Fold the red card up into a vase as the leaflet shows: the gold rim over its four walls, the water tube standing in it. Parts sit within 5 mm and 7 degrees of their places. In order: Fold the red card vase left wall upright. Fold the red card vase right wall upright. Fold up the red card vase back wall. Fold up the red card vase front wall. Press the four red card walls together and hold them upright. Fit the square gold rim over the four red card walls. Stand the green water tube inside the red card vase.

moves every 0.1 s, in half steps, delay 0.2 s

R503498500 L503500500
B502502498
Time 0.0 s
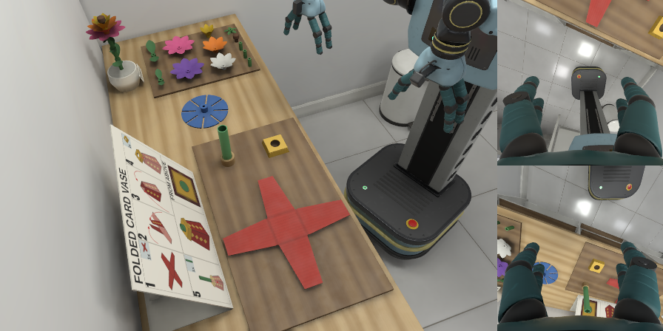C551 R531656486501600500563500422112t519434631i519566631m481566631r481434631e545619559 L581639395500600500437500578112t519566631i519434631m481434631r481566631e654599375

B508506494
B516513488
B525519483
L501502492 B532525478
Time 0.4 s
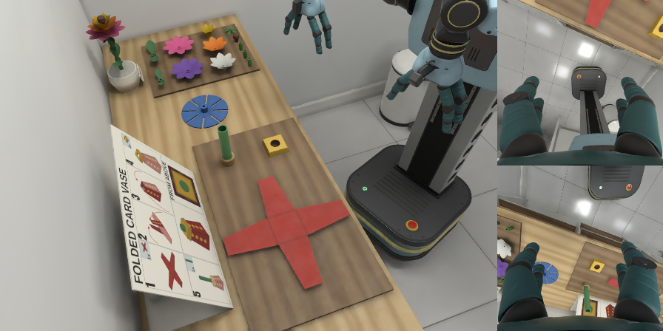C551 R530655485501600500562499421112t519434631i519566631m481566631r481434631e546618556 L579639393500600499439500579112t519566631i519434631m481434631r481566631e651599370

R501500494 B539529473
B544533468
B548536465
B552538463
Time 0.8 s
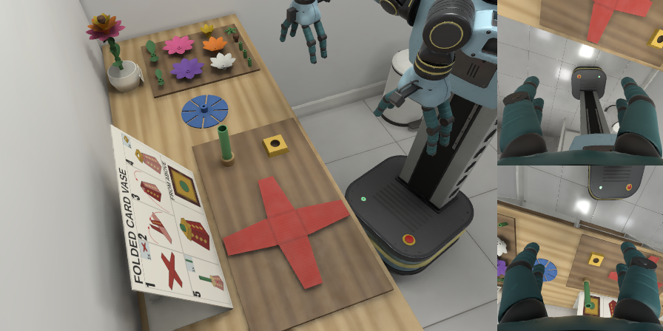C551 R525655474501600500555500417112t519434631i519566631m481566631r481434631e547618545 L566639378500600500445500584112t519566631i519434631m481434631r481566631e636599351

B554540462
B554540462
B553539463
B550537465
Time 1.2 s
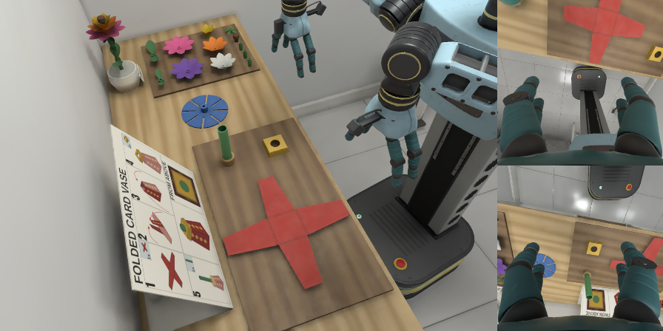C551 R516656460501600500545500411112t519434631i519566631m481566631r481434631e546618528 L546640360500600500455500589112t519566631i519434631m481434631r481566631e613599325

B546535467
B542532470
B536527474
B529522479
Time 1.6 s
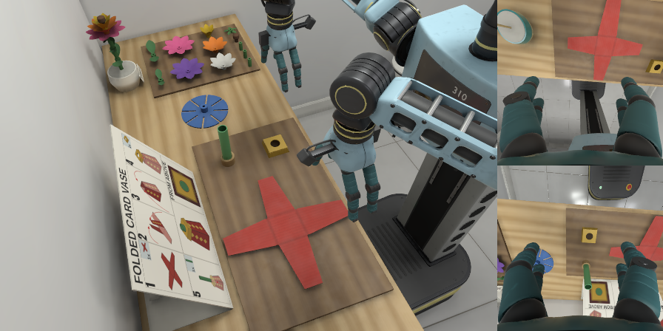C551 R508656449501600500536500407112t519434631i519566631m481566631r481434631e545619514 L527640346500600500464500593112t519566631i519434631m481434631r481566631e590599305

B521517485
B513511490
B506504496
hold
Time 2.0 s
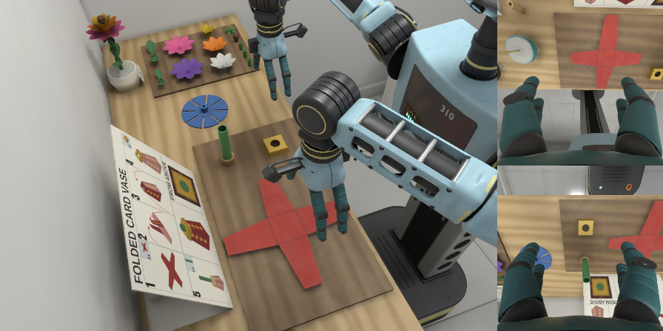C551 R503656444501600500531500405112t519434631i519566631m481566631r481434631e543619507 L517640340500600500469500595112t519566631i519434631m481434631r481566631e579599296

hold
hold
hold
hold
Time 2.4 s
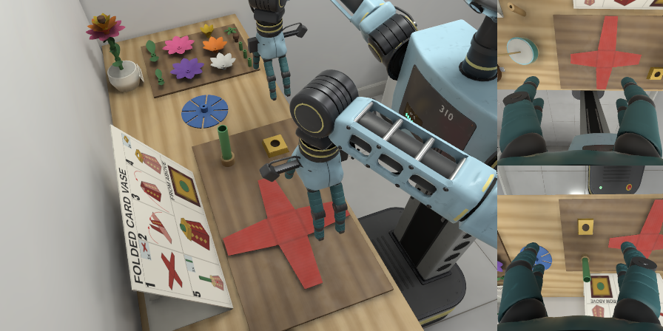C551 R503656444501600500531500405112t519434631i519566631m481566631r481434631e543619507 L518639341500600500469500595112t519566631i519434631m481434631r481566631e578599296

hold
hold
R503502480497490500500t500506500i500494500m500494500r500506500 L503510498500488500500t500494500i500506500m500506500r500494500
R503506458494478499500t500512500i500488500m500488500r500512500 L505524494500476500500t500488500i500512500m500512500r500488500
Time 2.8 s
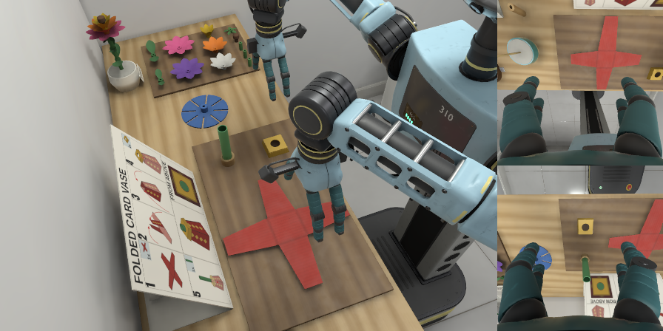C551 R503656444501600500531500405112t519434631i519566631m481566631r481434631e543619507 L517639340500600500469500595112t519566631i519434631m481434631r481566631e578599296

R504510432492464499500t500512500 L506540491500462500500t500488500i500512500m500512500r500488500
R508512417489456498500t500511500i500489500m500489500r500511500 L506550488497454500500t500489500i500511500m500511500r500489500
R509512408487450500500t500511500i500489500m500489500r500511500 L506554488497448500500t500489500i500511500m500511500r500489500
R508514407486450501500t500511500i500489500m500489500r500511500e465468454 L508554487497446500500t500489500i500511500m500511500r500489500
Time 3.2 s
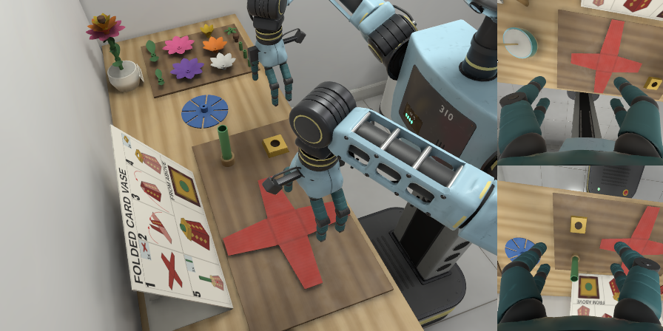C551 R503657434502600496548496412091t519447631i519554631m481554631r481446631e539614502 L518646339500600499451501587090t519553631i519446631m481446631r481554631e579601294

R507514405486450501500t500511500i500489500m500489500r500511500e464470449 L509554488498446501500t500500499i500501500m500501500r500499500
R507514405484450502500t500511500i500490500m500490500r500510500e465476446 L507554490498446501500t500492500i500513500m500513500r500487500
R507516405482448503500t500511500i500489500m500489500r500511500e463486448 L507554490498446501500t500496500i500504500m500504500r500496500
R508518407482448503500t500512500i500489500m500489500r500511500e463490448 L507554490498446501500
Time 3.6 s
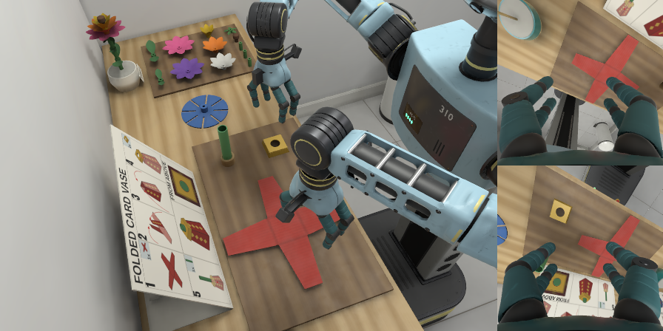C551 R504660417504599490573490432065t519461631i519542632m481542632r481458632e532609493 L519656337501600498424502565075t519546631i519454632m481454632r481546632e580602292

R507526410482448503500t500512500i500489500m500489500r500511500e463498448 L507554490498446501500t500493499i500509499m500509499r500491499
R507534412482448506500t500507499i500488499m500488499r500512499e463506448 L507556490498446501500t500501500i500500499m500500499r500500499
R506544418482448509500t500506499i500493499m500493499r500507499e464514452 L506556488498446501500t500502500r500501500
R507550422482450509500t500504500i500494500m500494500r500506500e465518454 L507556490497448502500i500496500m500496500r500504500
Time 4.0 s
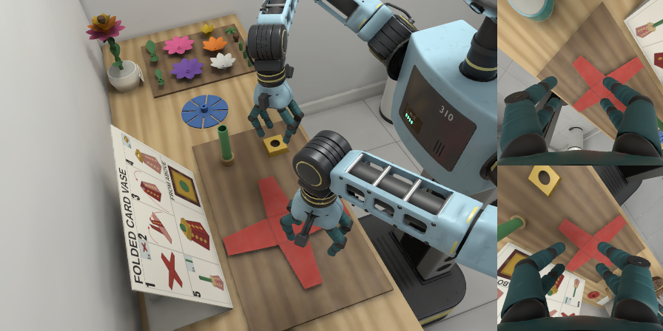C551 R505665401507598482590486460039t519474631i519529632m481529632r481471632e526608483 L519666335501600497407502536059t519538631i519463631m481463631r481537631e580604291

R506558428482450509500t500502499i500496499m500496499r500504499 L507556490497448502500t500501500
R504564432482452509500t500510497i500484495m500484495r500516495 L507558492498450501500e492504503
R505570436483452510500t500504499i500494499m500494499r500506499 L506560491498452501500e490506503
R506574441481454512500t500509498i500486496m500486496r500514496 L505562494498456501500
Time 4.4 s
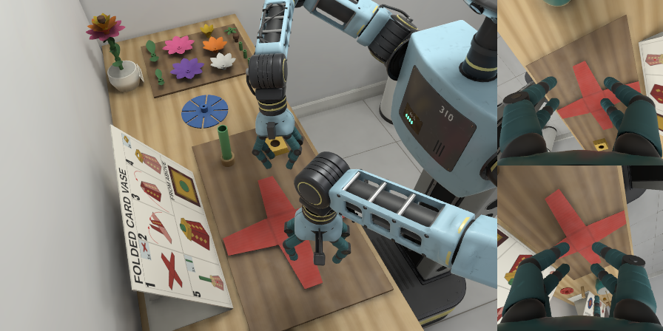C551 R506675387509596475599488491026t519479630i519521630m481521630r481479630e519612475 L520677333501600496400501504066t519541631i519459631m481459631r481541631e579605290

R503578448481456512500t500495502i500506502m500506502r500494502 L505564494498460501500
R505582456483460510500 L505566496498466501500
R502578473486468511500e483542478 L502560499498476501500e480528500
R503568488489476508500e489534488 L501550502498482501500e484534495
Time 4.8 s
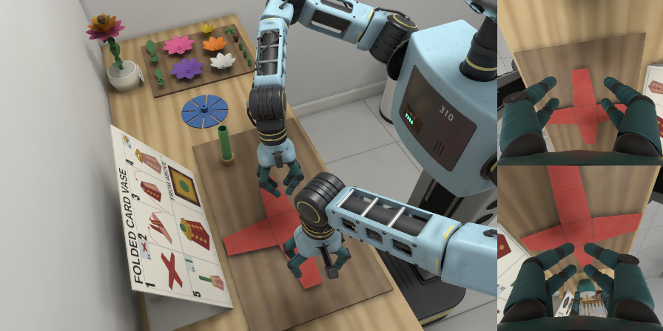C551 R506689377512594468598494519021t519481630i519518630m481518630r481482630e514619468 L521689332502600496402501478066t519541631i519459631m481459631r481541631e577607291

R502552496492486506500i500502501m500502501r500498501 L501536502498488501500e488528494
R503534500495492504500 L503524500498492501500
R501518502497496502500 L503512500
hold
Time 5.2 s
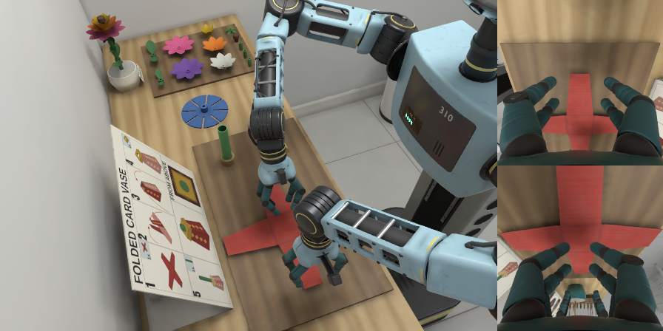C551 R506699375512593465595499531028t519478631i519522631m481522631r481478631e513624466 L521696332502600495405500469066t519541631i519459631m481459631r481541631e575612290

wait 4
R503498500
L504498502
hold
hold
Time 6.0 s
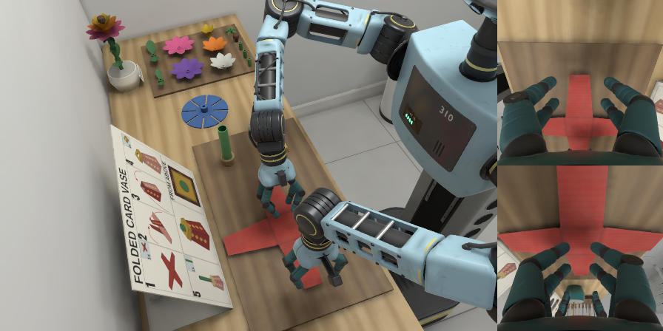C551 R506700375512593464595500531028t519478631i519522631m481522631r481478631e513625467 L521697332502600495405500469066t519541631i519459631m481459631r481541631e574612290

hold
R504516502 L501510502
R504534505 L501522502
R504544505 L501532504
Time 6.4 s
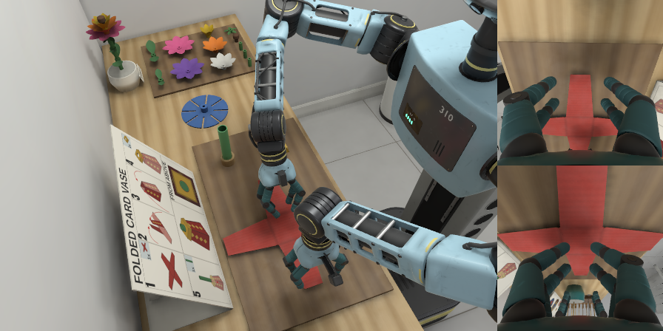C551 R507701375512593464595500531028t519478631i519522631m481522631r481478631e513625466 L521697332502600495405500469066t519541631i519459631m481459631r481541631e574612290

R504544505 L501532504501500502500
R502536503500502500500 L500524503
R502526503 L501516502
R502516503 L501510502
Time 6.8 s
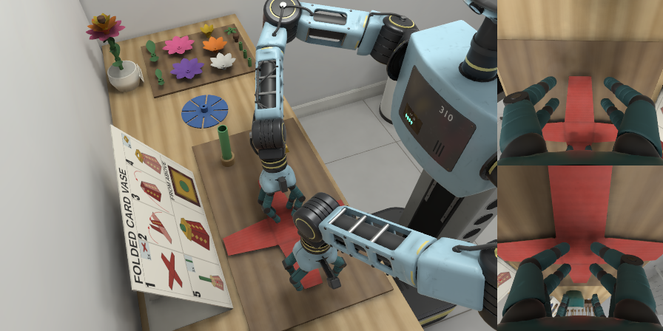C551 R507709376512593464595499531028t519478631i519522631m481522631r481478631e512629466 L521703333502600495405500469066t519541631i519459631m481459631r481541631e572615290

R502510503 L501506502
L501504502
hold
hold
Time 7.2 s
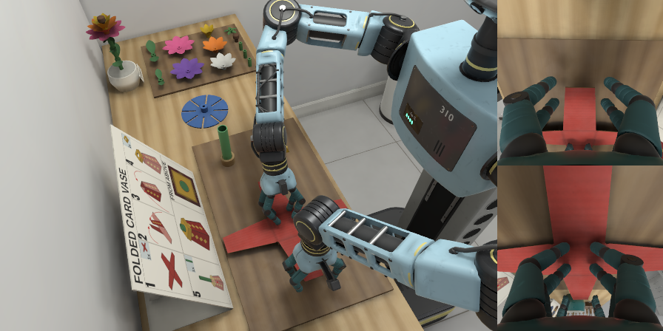C551 R507710376512593464595500531028t518478631i519522631m481522631r481478631e512630466 L521704333501600495405500469066t519541631i519459631m481459631r481541631e572615291

hold
L502510499500502500500t500494500i500506500m500506500r500494500
L502520499t500488500i500512500m500512500r500488500e496518495
L502526499t500488500i500512500m500512500r500488500e494526495
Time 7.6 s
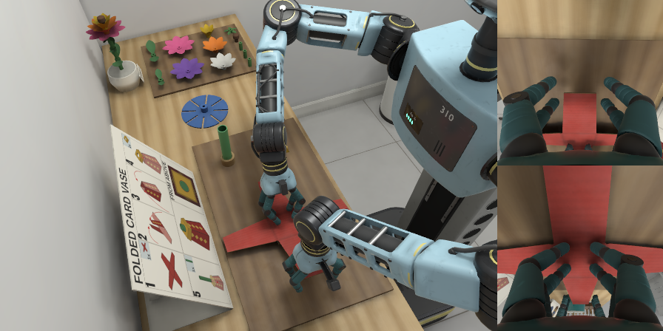C551 R507710376512593464595500530028t518478631i519522631m481522631r481478631e512630466 L521705333501600495405500469064t519540631i519460631m481460631r481540631e572616291

L503524500t500488500i500512500m500512500r500488500e495526494
L503518500t500498500i500502500m500502500r500498500e496520495
L501510502t500492498i500513497m500513497r500487497
L500506500t500495500i500505500m500505500r500495500
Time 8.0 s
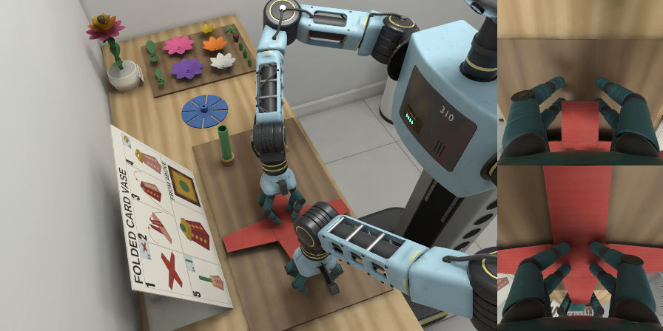C551 R507710376512593464595500530028t518478631i519522631m481522631r481478631e512630466 L521709333501600495405500470038t519527631i519472631m481472631r481528631e571620290

L500500500i500505500m500505500r500495500
L502484499t500493499i500511498m500511498r500489498
Ri500500501 L501466502501500502500t500483494i500525490m500525490r500475490
Rt501501501 L499452506503500500500t500501500i500499500m500499500r500501500
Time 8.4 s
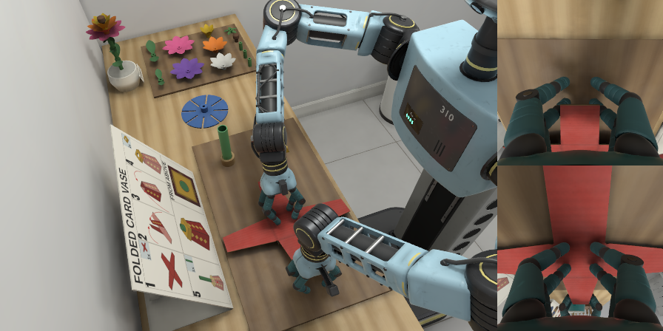C551 R507710376512593464595500530028t518478631i519522631m481522631r481478631e512630466 L521709332501600495405500470025t519521631i519479631m481479631r481521631e571620289

L498444511506500501500
L494440519507500502500i500486505m500486505r500514505
L494442525510500503500
L491446534510500503500
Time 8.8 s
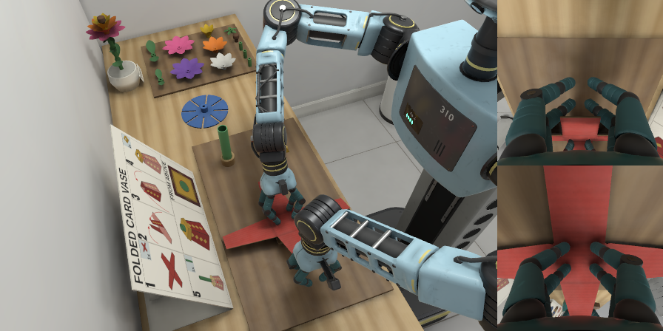C551 R507710376512593464595500531028t519478632i519522631m481522631r481478631e512630466 L520700334500600498405500469023t519521631i519481630m481481630r481519630e574617288

L489450538511500502500
L486456545512500503500i500499500
Rm500499500 L484460549514500505500
L484468552516500505500
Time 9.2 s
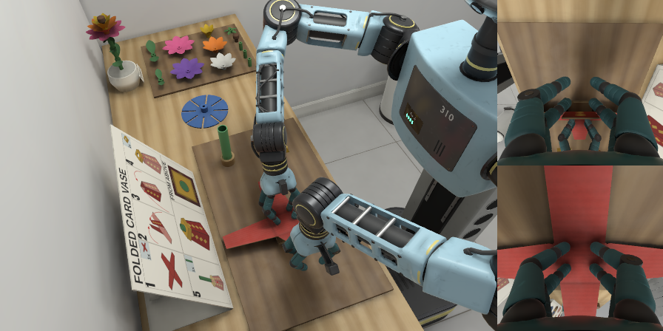C551 R507710376512593464595500531028t519478632i519522632m481522631r481478631e512630466 L518691341498600505405500469027t519522631i519479631m481479631r481522631e574615289

Rt500500499 L484476555516500505500
L483484558519500506500
L482492559519500506500
L483500558519500506500e482508513
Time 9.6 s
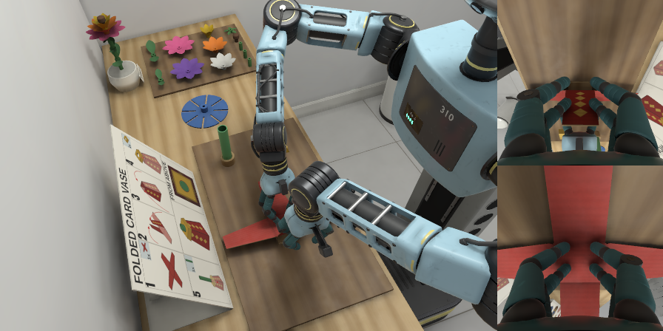C551 R507710376512593464595500531027t519478631i519522631m481522631r481478631e512630466 L515686352495599516405500469027t519522631i519478631m481478631r481522631e571615291

Ri500501500 L485506554518500507500
L486508545518500507500
Rr500501500 L491504534514500505500
L496480515510500503500
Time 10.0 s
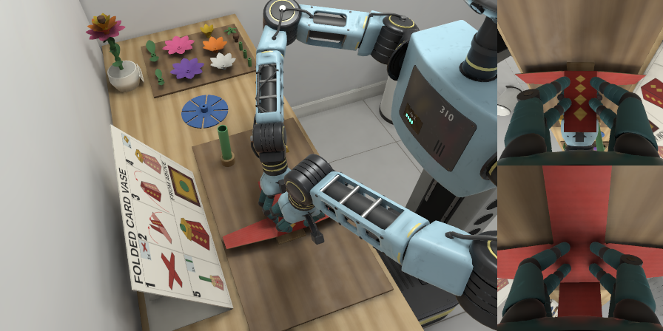C551 R507710376512593464595499530027t519478631i519522631m481522631r481478631e512630466 L512687361492596525405500469027t519522631i519478631m481478631r481522631e568616294

Rt500499501 L502452496
L507426482
L508420481
L506442485
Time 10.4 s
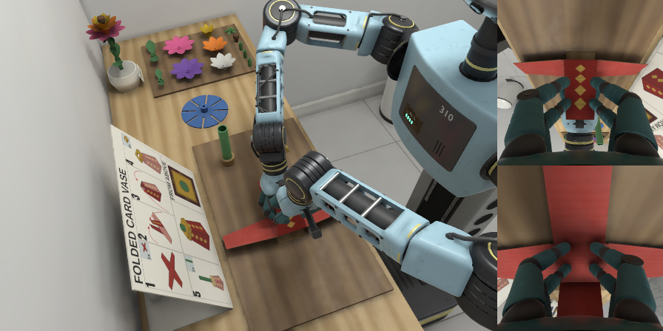C551 R507710376512593464595500530027t519479631i519522631m481521631r481478631e512630466 L512678361491595529405500469027t519522631i519478631m481478631r481522631e570615292

Rm500501500
hold
hold
Rt499498501
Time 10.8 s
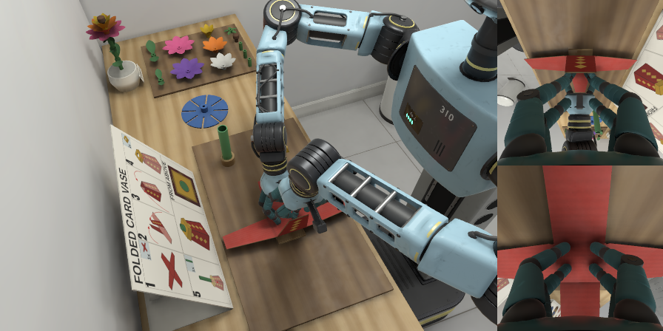C551 R507710376511593464595500530027t519479631i519522631m481522631r481478631e512630466 L512672360491595529405500469027t519522631i519478631m481478631r481522631e572613291

hold
Rt499492501i500507501m500505500r500494500
R501498502500500500500t500477500i500521500m500517500r500482500e500494497 L501504502
R501492504t500469499i500530499m500521500r500478500 L501512504497500500500
R498476511504500502500t501471497i500531498 L500526507494500499500
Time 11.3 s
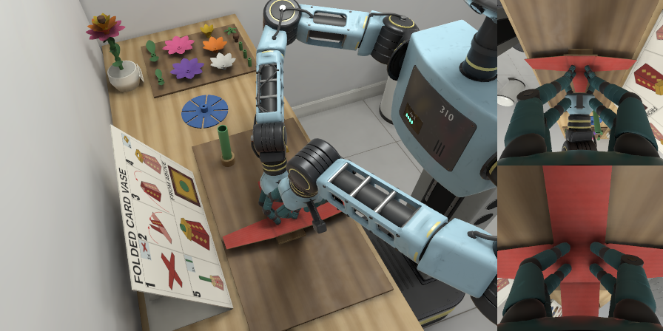C551 R507710376511593464595500530030t518477631i519523631m481524631r481476631e512629466 L512673360491595529405500469027t519522631i519478631m481478631r481522631e572613291

R496464521507500502500t501489498 L500536510490500497500
R490462537512500503500t500503501i500502500 L500548513488500497500
R486468551516500505500t500509502i500493501 L498556514488500497500
R483480560522500506500t500507501i500491501e509474516 L496562515488500497500e467506532
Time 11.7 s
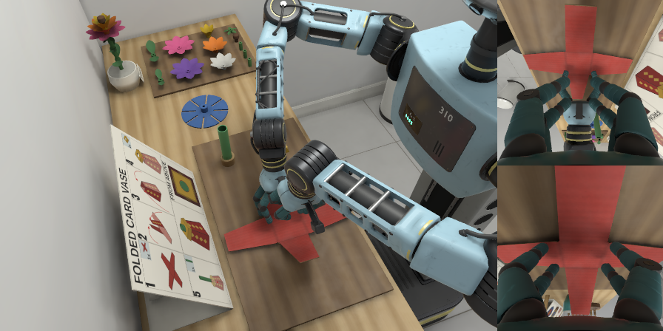C551 R506706380510594468595500530089t519449630i519554630m481543631r481457631e513626468 L512679361493597524405500469027t519522631i519478631m481478631r481522631e569614294

R482488563526498508500e508474511 L498562514488500497500
R481496564526500508500e508478507 L498562514486500498500
R481500564527500510500i500498500 L498562514486500498500
R481506564527500510500 L498562514488498497500
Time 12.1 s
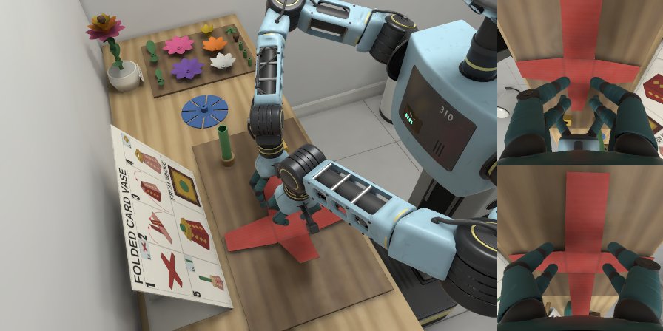C551 R502703391506598481595500531073t519456631i519545631m481544631r481456631e515621471 L511690364495599517405500470027t519522631i519478631m481478631r481522631e563615300

R481510564526500508500 L498562514490500497500
R482520559526500508500 L498562511492500499500
R486532551523500508500 L498560511493500500500
R492540533518500504500e491522492 L499554508
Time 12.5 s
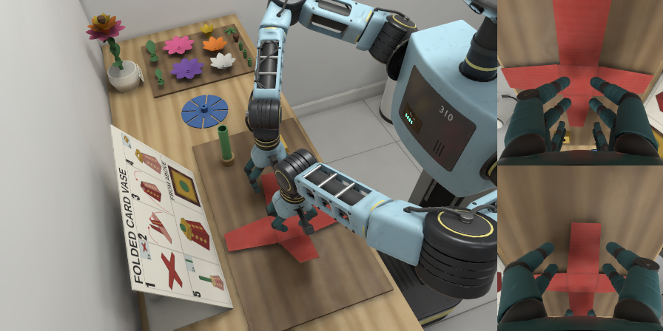C551 R499704402502600495595500530072t519456631i519544631m481544631r481456631e516620473 L510700366497599510405501469027t519522631i519478631m481478631r481522631e558619306

R498540514510500503500e490528490 L500544507497500500500
R501532504 L501530504
R502522499 L502520503
R502512499501500502500
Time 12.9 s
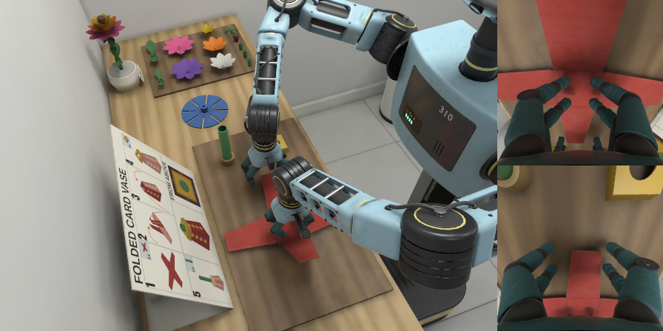C551 R497712407499600504595500530072t519456631i519544631m481544631r481456631e515624472 L509710367498600507405500469027t519522631i519478631m481478631r481522631e555623309

hold
hold
hold
R507498502500502500500t500506500i500493500m500494500r500506500 Lt500500501
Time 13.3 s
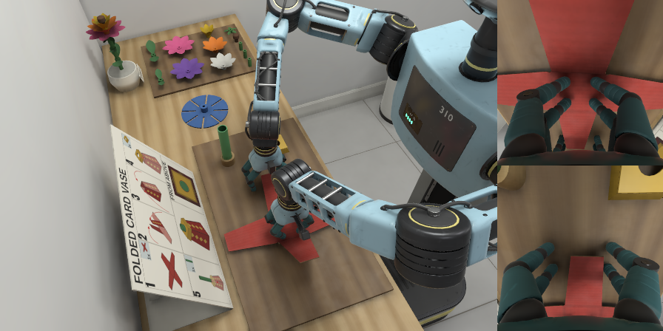C551 R497714407498600505595500530072t519456631i519544631m481544631r481456631e514624471 L510711367498600507405500469027t519522631i519478631m481478631r481522631e555624310

R510498503t500512500i500487500m500488500r500512500
R511498504500504500500t500512500i500487500 Li500499501
R510500503500504500500t500512500i500488500m500488500r500512500
R510500503500504500500t500512500i500488500m500488500r500512500
